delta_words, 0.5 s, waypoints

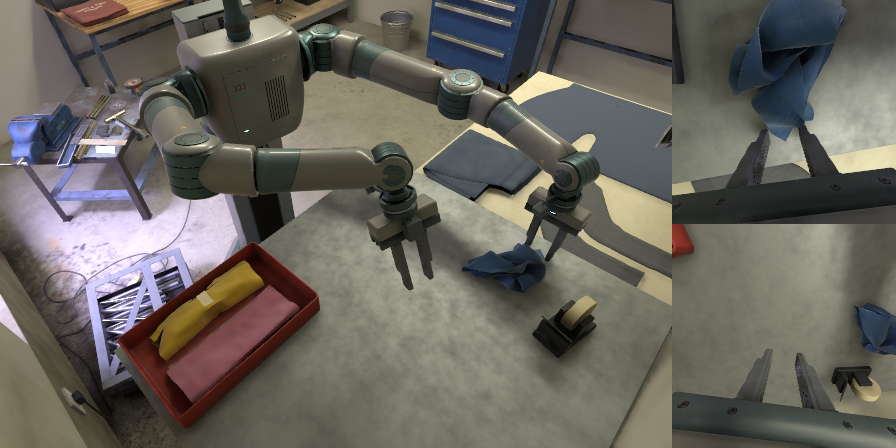R 130 725 516, 24 94 -25, 89 -11 44, 37. L 474 873 697, 0 100 0, -68 0 73, 47. Base. Camera 887, -4 73 68, 100 5 0

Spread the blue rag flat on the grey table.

R right 0 L down 4 tipaway 0 close 14 B500500500
